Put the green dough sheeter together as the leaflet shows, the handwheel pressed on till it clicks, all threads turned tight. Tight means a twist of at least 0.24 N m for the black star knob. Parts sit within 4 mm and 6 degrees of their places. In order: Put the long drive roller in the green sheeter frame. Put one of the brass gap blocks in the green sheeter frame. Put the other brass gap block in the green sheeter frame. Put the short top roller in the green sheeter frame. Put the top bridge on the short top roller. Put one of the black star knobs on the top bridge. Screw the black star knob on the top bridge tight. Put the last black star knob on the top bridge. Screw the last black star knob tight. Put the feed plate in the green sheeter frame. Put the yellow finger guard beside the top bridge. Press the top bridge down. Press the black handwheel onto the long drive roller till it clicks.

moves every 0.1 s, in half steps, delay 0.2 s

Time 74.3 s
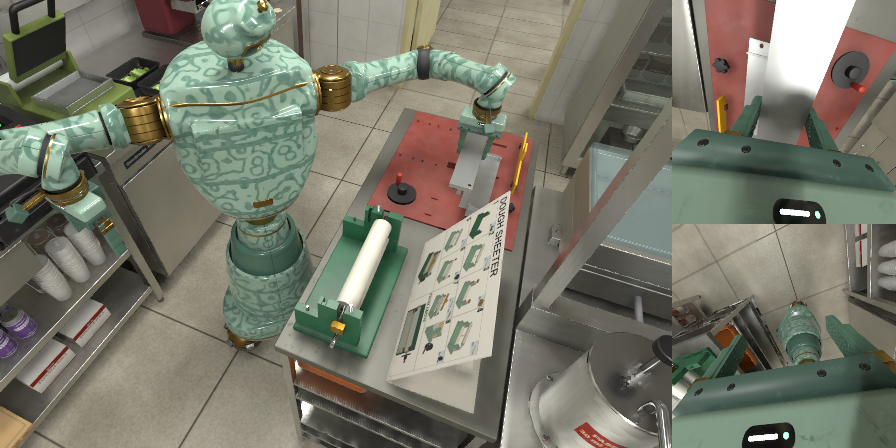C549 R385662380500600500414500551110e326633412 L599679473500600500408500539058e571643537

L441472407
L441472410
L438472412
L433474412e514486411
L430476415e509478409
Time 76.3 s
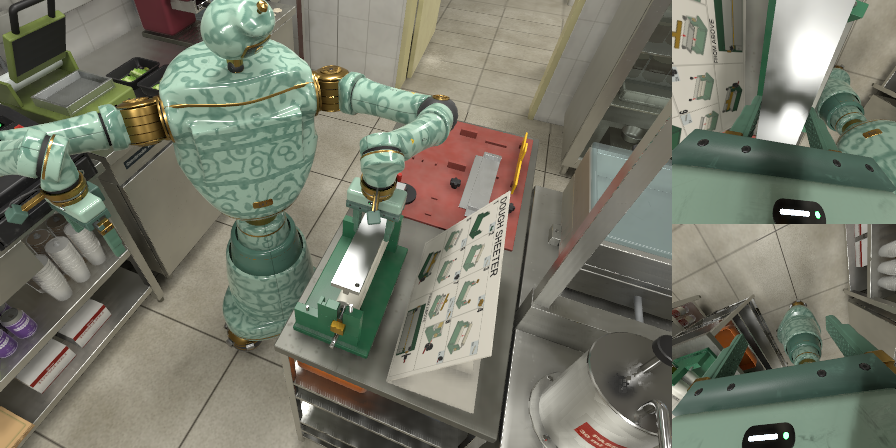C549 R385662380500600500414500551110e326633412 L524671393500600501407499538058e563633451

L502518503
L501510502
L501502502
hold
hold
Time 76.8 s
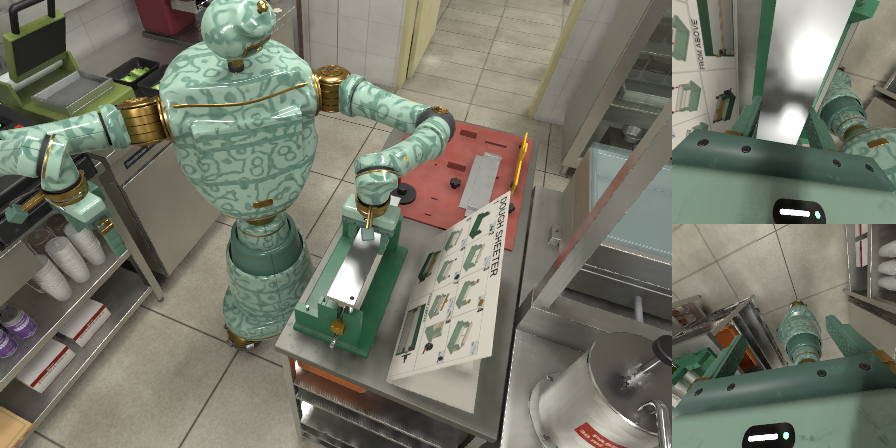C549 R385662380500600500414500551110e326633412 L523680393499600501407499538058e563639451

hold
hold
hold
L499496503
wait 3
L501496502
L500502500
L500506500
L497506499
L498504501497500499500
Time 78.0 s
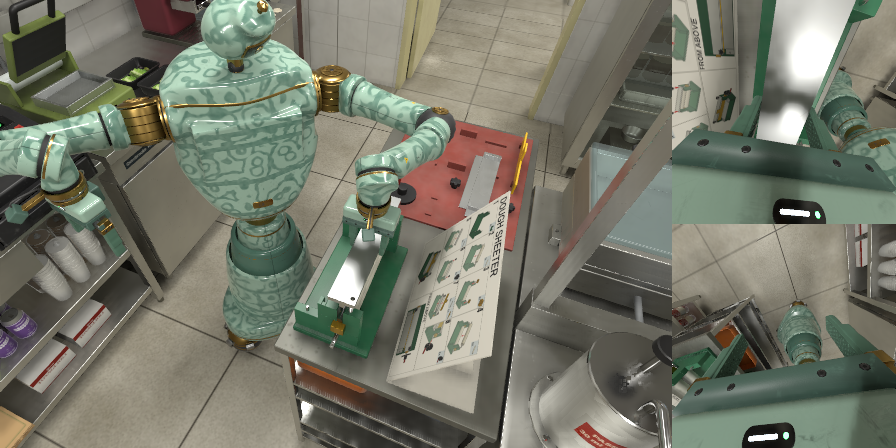C549 R385662380500600500414500551110e326633412 L523681393499600501407499538058e564640451

L498504501
L499506503500500500500
L499506503
L499508503
L501508502
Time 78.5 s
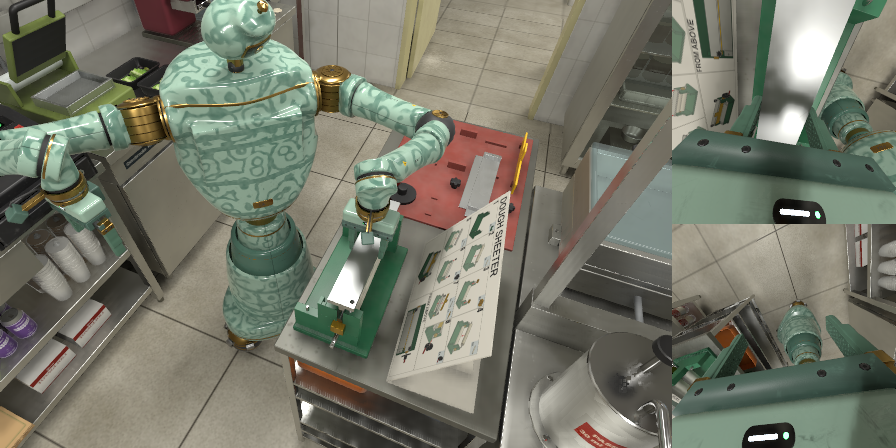C549 R385662380500600500414500551110e326633412 L523684393499600500407499538058e564642451

L501506502
L501506502
L500506500
L500506500
L501508502
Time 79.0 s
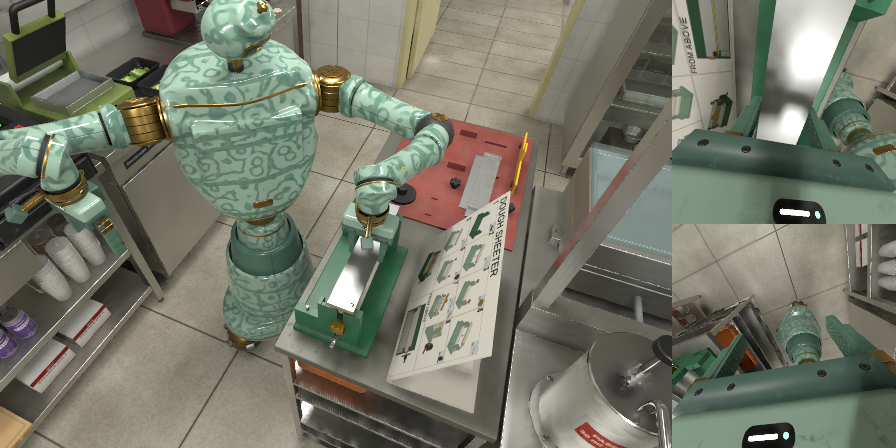C549 R385662380500600500414500551110e326633412 L523687393499600500408499538058e564644451

L499508503
L501506502
L501502502
hold
hold
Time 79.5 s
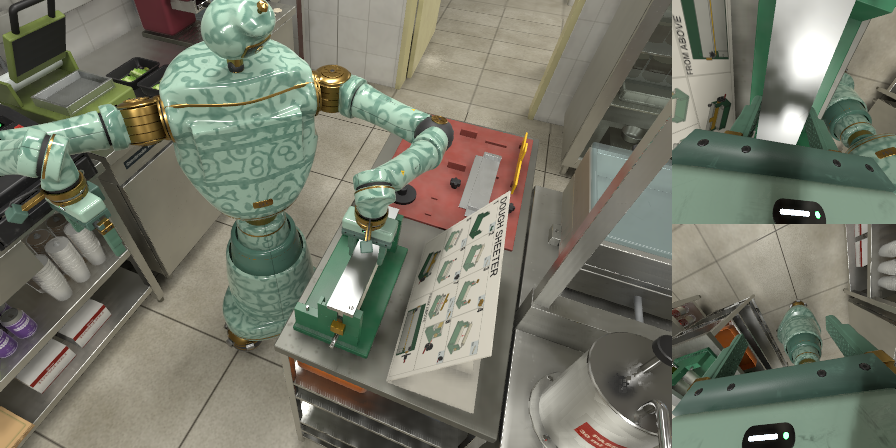C549 R385662380500600500414500551110e326633412 L523689393499600500408499538058e564646451

L501504502500500500512
L501502502
hold
L498492501
L498480501
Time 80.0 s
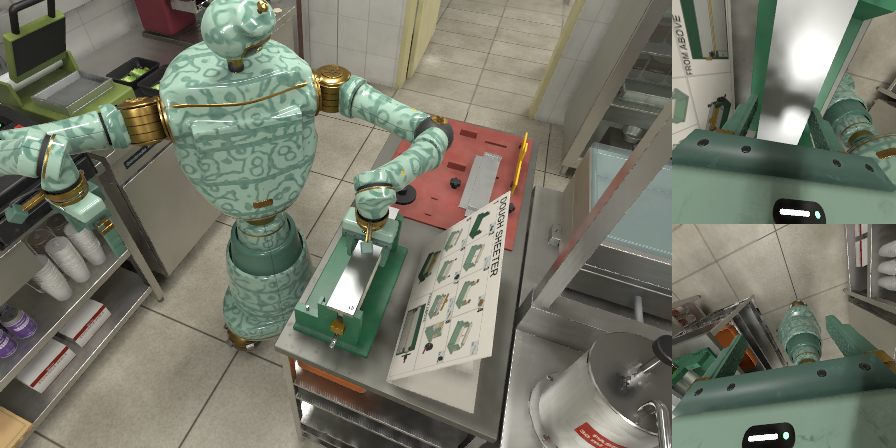C549 R385662380500600500414500551110e326633412 L523690393499600500408499538070e564646451

L499464503
L504442509500502500500
L509428523500504500500
L520434551500506500500
L536452577500508500500
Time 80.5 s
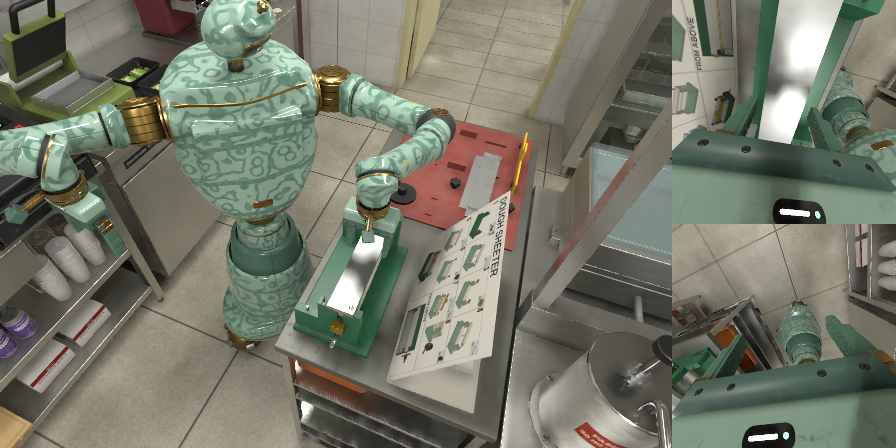C549 R385662380500600500414500551110e326633412 L524681394499600500408499539070e564641452

L552472590500508500500
L561486596500508500500e548504598
L566496593503510501500e541514600
L571504590503512501500
L576508586502512499500
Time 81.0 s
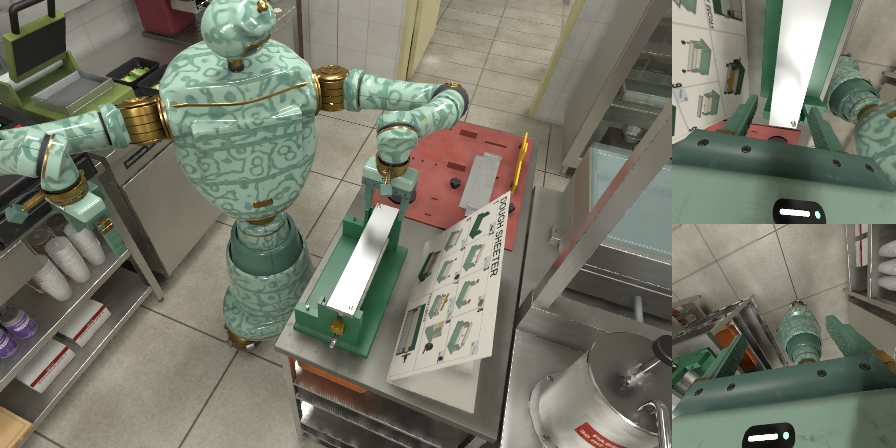C549 R385662380500600500414500551110e326633412 L535671415499600499411500546070e574635470

L581510583502512499500
L585514578502512499500
L588516576502512499500
L592518571502512499500
L594520567502512499500
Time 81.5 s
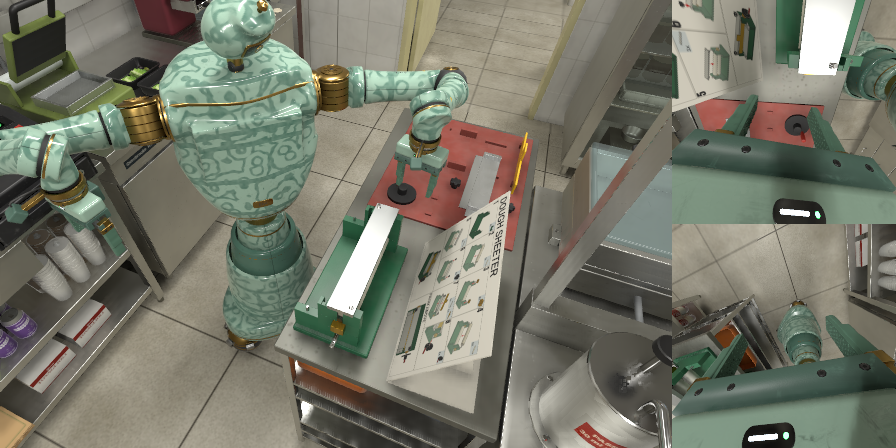C549 R385662380500600500414500551110e326633412 L556674436499600499417500555070e580639498

L597520560502512499500
L597520557502512499500
L599522553502512499500
L601524549501512497500
L604526543501512497500
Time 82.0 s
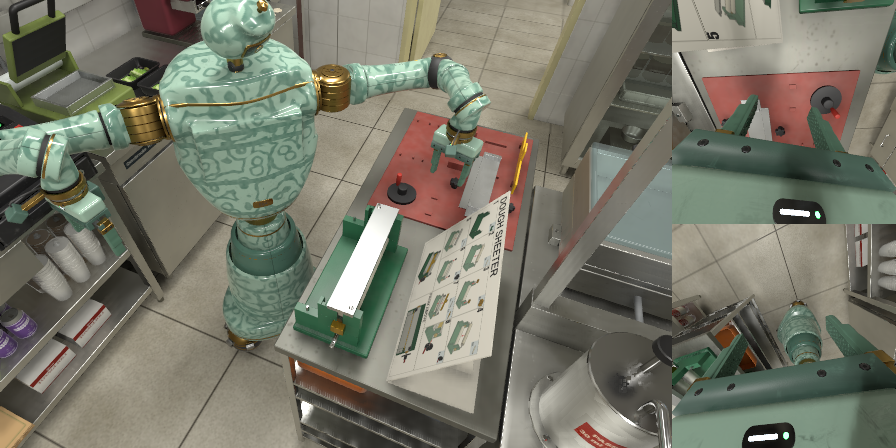C549 R385662380500600500414500551110e326633412 L580679452499600500423499564070e577641521

L604528538501512497500
L605530533501512497500
L607534529501510497500
L608538521501510497500
L607544514501510497500
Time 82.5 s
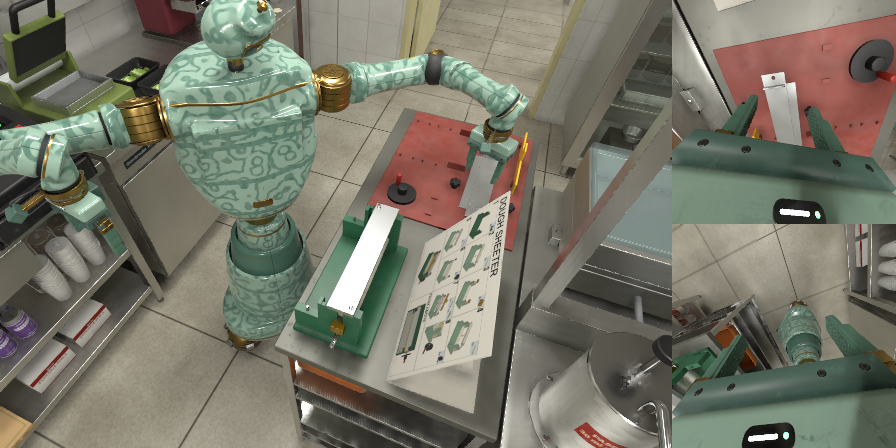C549 R385662380500600500414500551110e326633412 L607686462499600500431500572070e576641526

L599552507501510497500
L589558502501508497500
L562560499501506497500
L538558496499504496500
L518546498
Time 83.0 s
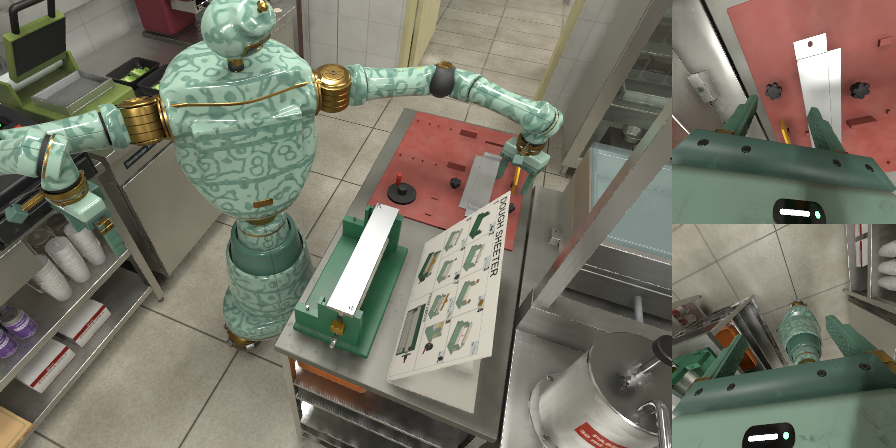C549 R385662380500600500414500551110e326633412 L631698464499600500437499577070e579644514

L507532500501502497500
L500518500
L499510498
L500504500
hold
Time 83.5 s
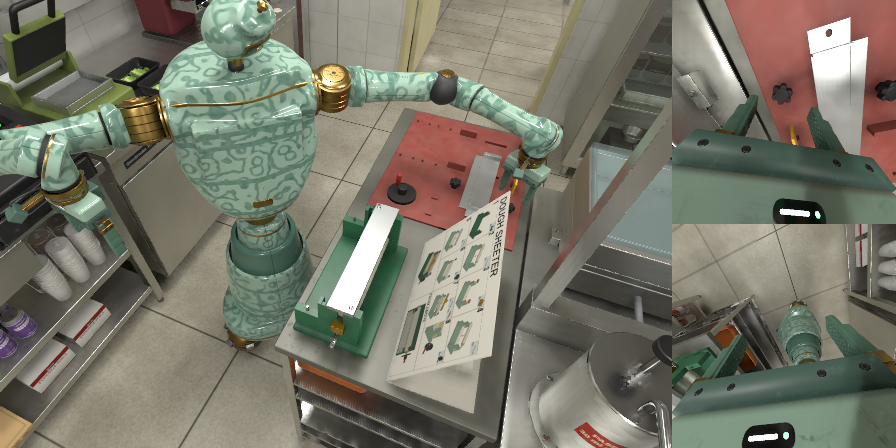C549 R385662380500600500414500551110e326633412 L636708464500600500439500579070e580647509

hold
hold
L499510498500498500480
L499524498
L499544496500498500500
L499556496498498501500
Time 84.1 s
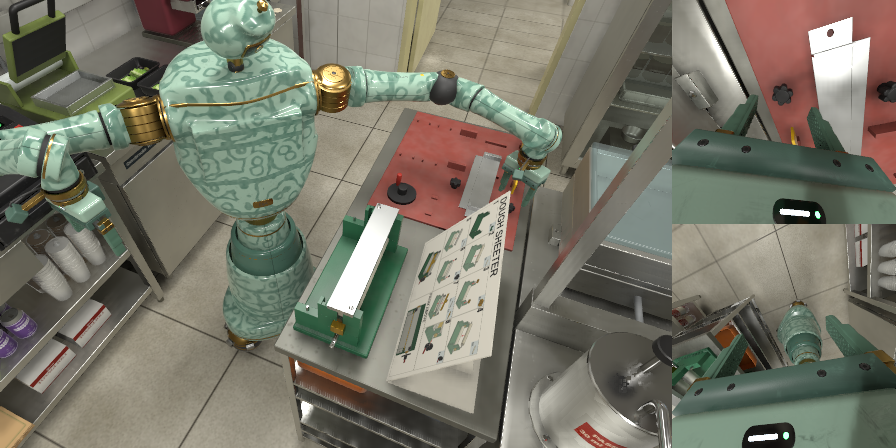C549 R385662380500600500414500551110e326633412 L636710464500600500438500579061e580647509

L501552497
L500534500
L498516501
hold
hold
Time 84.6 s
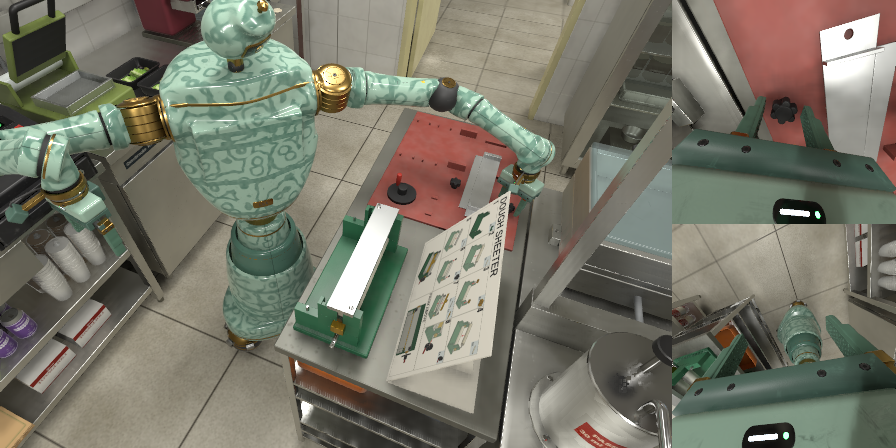C549 R385662380500600500414500551110e326633412 L636722463499600499437500578050e580651505

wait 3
L499500498
hold
hold
L500498500
hold
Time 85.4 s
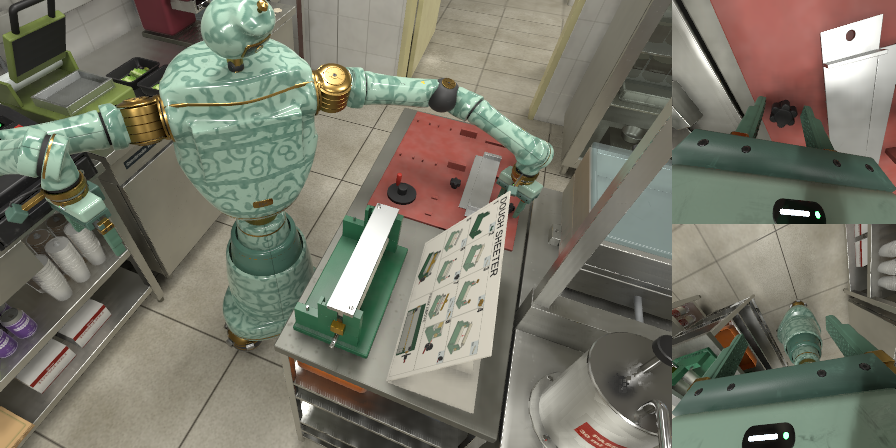C549 R385662380500600500414500551110e326633412 L636722463499600499437500578050e580651505

L500498500500500500460
L500500500500500500460
L500500500500500500460
L500498500500500500490
L500496500500500500490
L499484503500500500490
L497468502500498500500
L484444498500492500500
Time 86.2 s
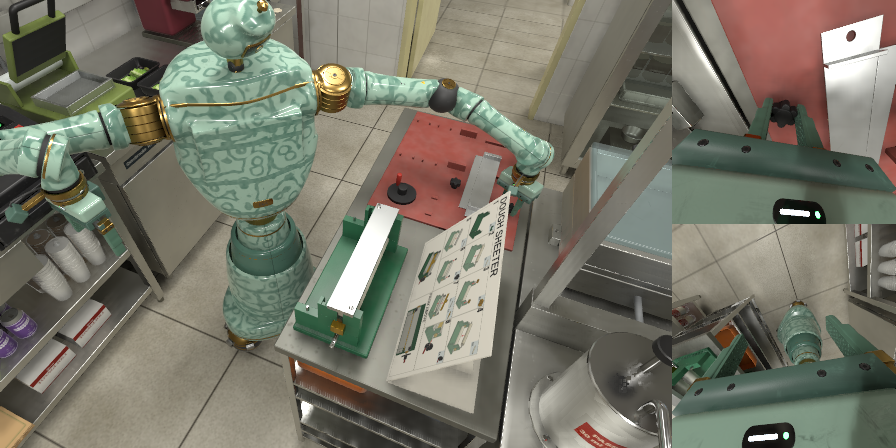C549 R385662380500600500414500551110e326633412 L636722462499600499437500578032e580651505

L468426495500486500500
L444422489500480500500
L424430484500476500500
L411440476501472502500
L408448471499470503500
